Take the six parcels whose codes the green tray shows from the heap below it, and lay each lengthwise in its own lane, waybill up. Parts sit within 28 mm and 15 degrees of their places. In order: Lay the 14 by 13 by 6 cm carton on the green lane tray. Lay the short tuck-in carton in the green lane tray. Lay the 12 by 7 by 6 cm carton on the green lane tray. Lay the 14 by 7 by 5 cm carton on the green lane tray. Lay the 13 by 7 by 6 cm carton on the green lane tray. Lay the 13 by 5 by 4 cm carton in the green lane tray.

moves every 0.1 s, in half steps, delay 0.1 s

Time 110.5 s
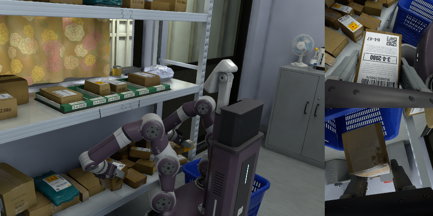C518 R549681642567557548442498582048e562606594 L458679550532561572591500459079e496606515

hold
hold
hold
R500496500
R500492500e496490502 L500492500e500492500
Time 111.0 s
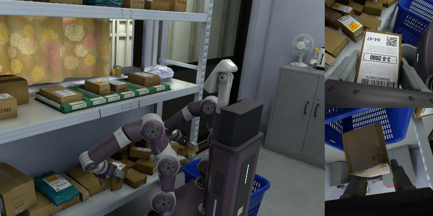C518 R551682641566559545444500583048e564606593 L458679551532561572591500459079e496606515

R500484500e494480501 L500482500e500484500
R502476500e496474502 L502474500e500476500
R502470500e498470502 L502470500e500470500
R502462500e498464500 L500462500e500462500
R500454500e498458500 L500454500e500456500
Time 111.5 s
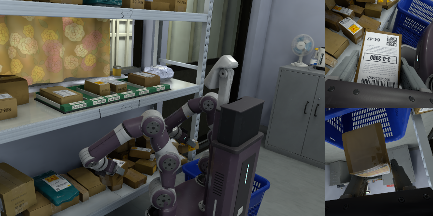C518 R551676641566559546444500583048e563598593 L458673551532561572591500459079e496599515

R500448500e500454500 L502448500e502452500
R500444500e504452498 L502442500e504450500
R502444500e504452498 L500442500e504452500
R502448500e502454500 L500446498e502454500
R502454500e498456500 L500452500e500454500
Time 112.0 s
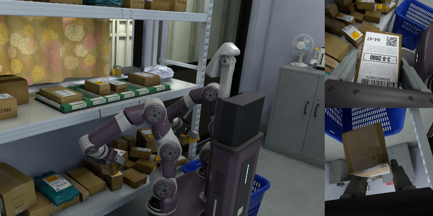C518 R551662641566559546444500583048e564585593 L458659551532561572591500459079e497587516

R500456500e498456502 L502456500e498454500
R500454500e498456502 L502456500e500454500
R500454500e498456502 L500454500e500456500
R502454500e500456500 L500452500e500456500
R502456500e498456502 L500454500e500456500
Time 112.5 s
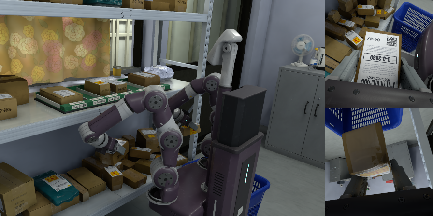C518 R551650641566559546444500583048e564574593 L458647551532561572591500459079e497575516

R502454500e498456500 L502454500e500454500
R500452500e498456500 L502452500e500454500
R500452500e500456500 L500452500e500454500
R500456500e498456502 L500454500e500456500
R502456500e498456500 L502454500e500456500
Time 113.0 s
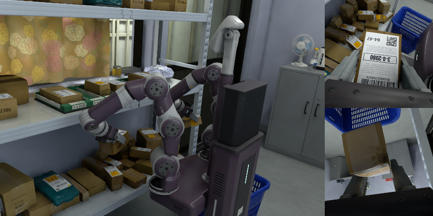C518 R551638641566559546444500583048e564562593 L458635551532561572591500459079e497563516

R502452500e500456500 L502452500e500454500
R502452500e500454500 L500452498e500454500
R500454498e498454500 L500454498e500454500
R500456500e498456502 L502454500e500454500
R500456500e498456502 L502456500e500454500
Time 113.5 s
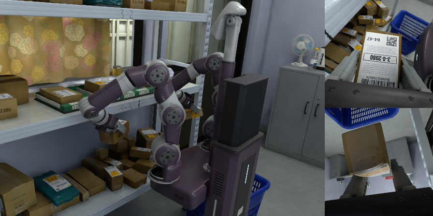C518 R551626641566559546444500583048e564549593 L458623550532561572591500459079e497551516

R502454500e500456500 L500454500e500454500
R502456500e498456500 L500454500e500456500
R502456500e498456502 L502454500e500456500
R502454500e498456500 L502454500e500454500
R500452500e500456500 L500454500e500454500
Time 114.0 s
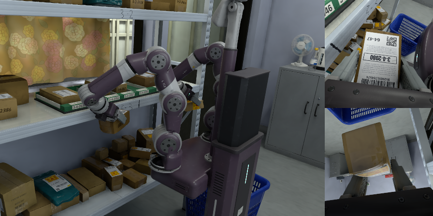C518 R551614641567559546444500583048e564537593 L458611550532561572591500459079e497539516

R500454500e498456500 L500454500e500456500
R502456500e498456502 L502454500e500456500
R502460500e496456502 L502458500e498456500
R500466500e492458503 L502464500e494456499
R500474500e494468503 L500474500e496466500
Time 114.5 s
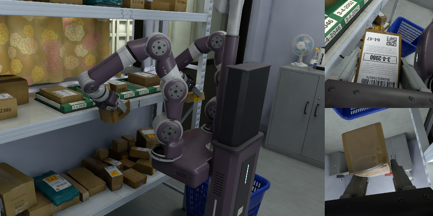C518 R551603641566559546444500583048e563526593 L458600551532561572591500459079e496527515

R502480500e498480500 L500480500e498480500
R502488498 L502488500e502492500
hold
hold
hold
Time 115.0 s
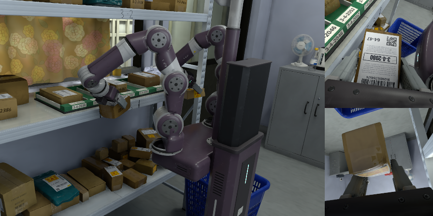C518 R551600641566559546443500582048e563523593 L458597551532561572591500459079e496524515

L489472509504490500500
L476446524508478501500
L471428547512468497500
L471422572515462493500
Re500502500 L479426596515458491500e551486509
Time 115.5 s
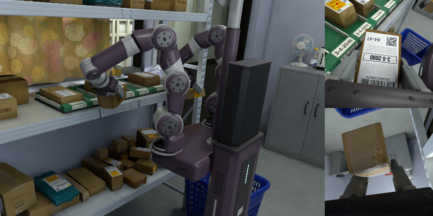C518 R551600641566559546443500583048e563523593 L452584560518556581598499479079e503522517

L489438613515458489500e556488505
L500450631517458486500e551492497
L509456639519458486500
L516458644521458488500
L521462641521458492500
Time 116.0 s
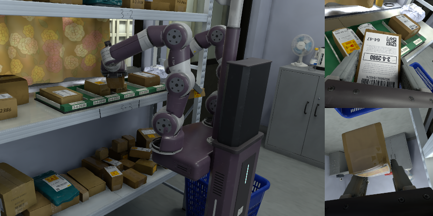C518 R551600641566559546443500582048e563523593 L451572595491544589598488516079e514521516

L523470637512458497500
L526480627504460502500
L525492597496466504500
L520504566492474501500
L513510551490478499500e484512539
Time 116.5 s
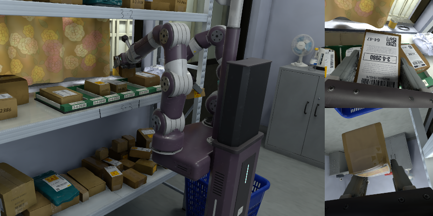C518 R551600641566559546443500582048e563523593 L456569625462543582588489547079e510521520

L511514549488476495500e485512549
L513524549483474492500e484510563
L511524549479474488500
L510528543475476484500
L510532539474480481500
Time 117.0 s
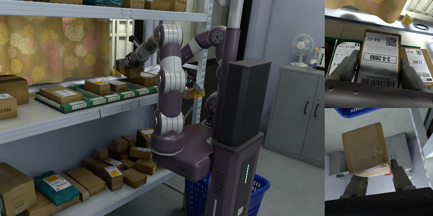C518 R551600641566559546443500582048e564524593 L459575638449560562573492568079e506524537

L508536539473482483500
L503542534479488488500
L494548526490494495500
L489536513
L494516501
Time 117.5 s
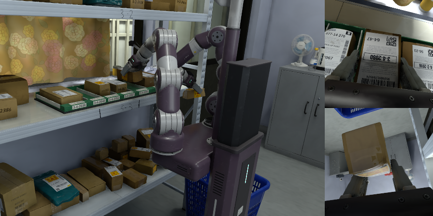C518 R551600641566559545443500583048e564524593 L459586646450573547566497575079e503530552

hold
L500496496500500500500
L500496498
hold
L498506496
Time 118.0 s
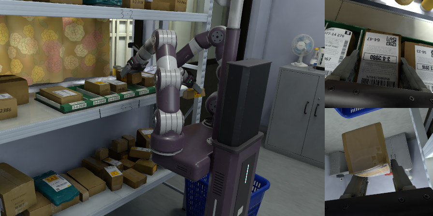C518 R551600641566559545444500583048e564524593 L458587646450573547566497575079e503530553

L492520495498500504500
L490528495
L494528497
L496526500500500502500
L496524500
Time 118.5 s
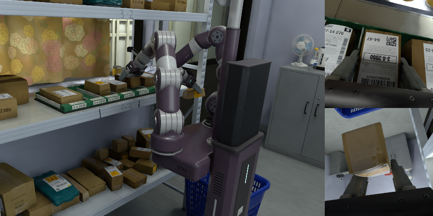C518 R551600641566559546444500583048e564524593 L456594645448572546566499575079e502531555

L498516500
hold
hold
L500498498500500500500
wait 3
L500498498500500500510
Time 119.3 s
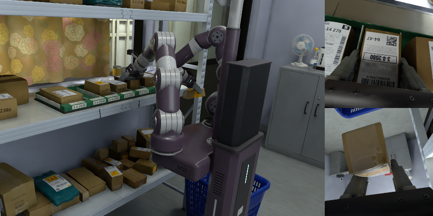C518 R551600641566559546444500583048e564524593 L456596646448572546566500575079e502532555

L500498498500500500509
hold
hold
L502496498
L505480494
L509456489502498498500
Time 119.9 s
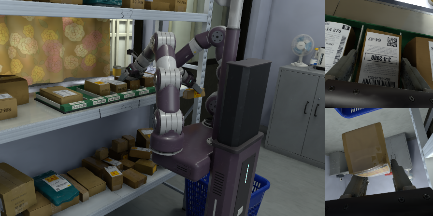C518 R551600641566559545444500583048e564524593 L456594646448572546566500575088e502531555

L512430475
L510412461500494500500
L493432427500486500500
L474468391500474500500
R500498498 L460496372498468500500
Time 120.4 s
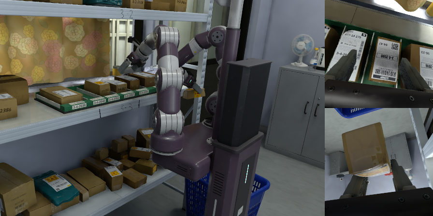C518 R552600641566559545444500583048e564524593 L455579631444571541558498582088e505525541

R498496498 L454508369498468500506
R483488492500492500500 L454514367498466500500
R460478482500484500500 L456516367498466500500
R432466473498474502500 L457514365498466500500
R409456467496464502500 L456514367498466500500
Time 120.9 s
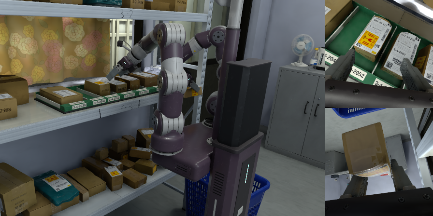C518 R543595638561560552435500576048e564523592 L444582597434572524532498595094e509522522

R395454462496458502500e494500495 L456514367498466500500e520490456
R389454461498458504500 L456514367498466500500
R387458463498458504500 L458514367496466500500
R383460465498456504500 L459514365496464500500
R381462467500454502500 L458514367498466500500
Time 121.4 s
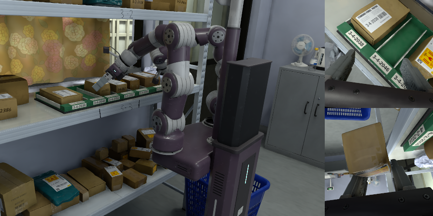C518 R514584628536562569411500546048e558523589 L432586562431572503503499600094e516521512

R377466466500454502500 L458514367498466500500
R375470466500454502500 L460514368498466500500
R373474466500454504500 L462514368498466500500
R371476464502454504500 L462512368496466502500
R371476462502454504500 L464512374496466502500
